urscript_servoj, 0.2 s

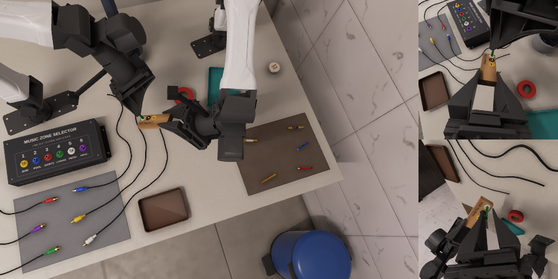R joints 71 -12 121 43 113 -29, 233 -54 123, 50 29 -81, -85 0 -53, 18. L joints 28 25 89 72 42 68, 292 1 141, -41 -62 -67, -72 67 -18, 33. Camera 559 -65 811, -24 20 -95, 46 89 7
servoj([1.2476, -0.2082, 2.1079, 0.7508, 1.9672, -0.5114]) # right
rq_move(195) # right
servoj([0.4934, 0.4328, 1.5591, 1.2546, 0.7344, 1.1854]) # left
rq_move(142) # left

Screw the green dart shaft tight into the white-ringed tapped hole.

servoj([1.2476, -0.2131, 2.1100, 0.7476, 1.9675, -0.5131]) # right
rq_move(226) # right
rq_move(158) # left
